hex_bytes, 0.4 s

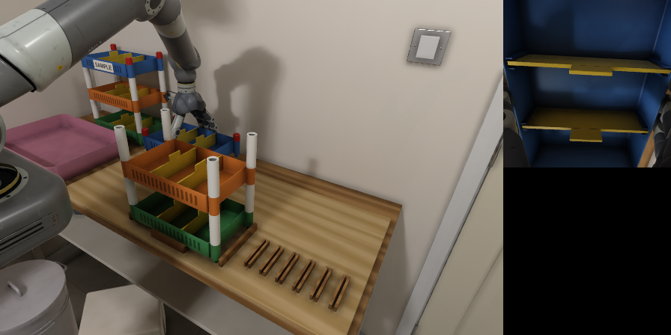R -203 482 1036, 0 100 0, 54 0 84, 152, tips 0 -102 170, 30 101 171, 0 101 172, -30 100 172. Camera 1422, 1 50 87, 100 -3 0

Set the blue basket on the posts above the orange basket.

5917AB421800800800000800800800800800800800800800800800800
